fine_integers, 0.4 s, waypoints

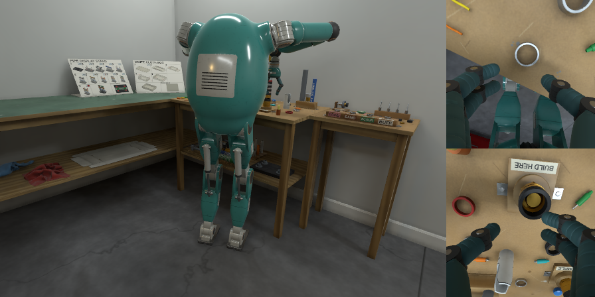R 320 -178 896, 8 0 -100, 24 97 2, 50, tips 0 -34 145, 12 33 147, -12 33 147. L 310 77 860, 0 0 -100, 8 -100 0, 49, tips 0 34 146, 12 -33 147, -12 -33 147. Base. Camera -1320 -392 1074, 90 28 -32, 31 -95 3
32007,-17790,89637,3723,30414,124,4961,0,-3378,14542,1152,3297,14664,-1151,3290,14684,31000,7658,85983,-31357,-1309,-56,4941,0,3384,14556,1151,-3281,14669,-1151,-3253,14662,0,0,0

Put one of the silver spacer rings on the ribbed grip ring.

36279,-26923,87951,-36,31145,30,4982,0,-3380,14546,1151,3329,14668,-1152,3287,14690,32391,6528,82064,-31373,-1101,-244,4986,0,3381,14560,1151,-3288,14671,-1151,-3255,14665,-1,-2,1
